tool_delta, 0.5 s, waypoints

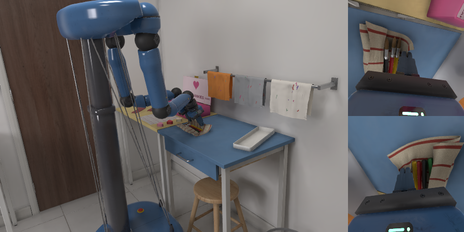R 138 593 1760, 37 90 23, -76 44 -47, 2. L 72 593 1878, 38 90 23, 76 -44 47, 3. Base. Camera 1431, -2 29 96, 100 7 0

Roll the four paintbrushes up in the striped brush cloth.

R500518494523501500501 L501483494477500500501 B500500500
